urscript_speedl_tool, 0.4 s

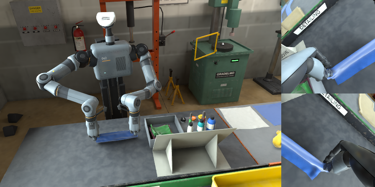R -305 867 983, -6 89 45, 11 45 -89, 0, tips 16 36 124, 24 50 125, 6 50 124, -14 43 56. L -81 866 1015, -6 89 45, -12 -45 88, 0, tips 16 -37 124, 24 -51 125, 6 -49 125, -14 -43 56. Base. Camera 1782, -2 50 87, 100 4 0

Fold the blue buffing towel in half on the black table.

speedl(in_tool([-0.001, 0.097, 0.026, 0.00, 0.00, 0.00]), a=5) # right
rq_move(255) # right
set_thumb([0.000, 0.000, 0.000]) # right
set_index([0.000, 0.000, 0.000]) # right
set_middle([0.000, 0.000, 0.000]) # right
set_ring([0.000, 0.000, 0.000]) # right
speedl(in_tool([0.000, -0.097, 0.026, 0.00, 0.00, 0.00]), a=5) # left
rq_move(255) # left
set_thumb([0.000, 0.000, 0.000]) # left
set_index([0.000, 0.000, 0.000]) # left
set_middle([0.000, 0.000, 0.000]) # left
set_ring([0.000, 0.000, 0.000]) # left
set_base([0.000, 0.000, 0.000])
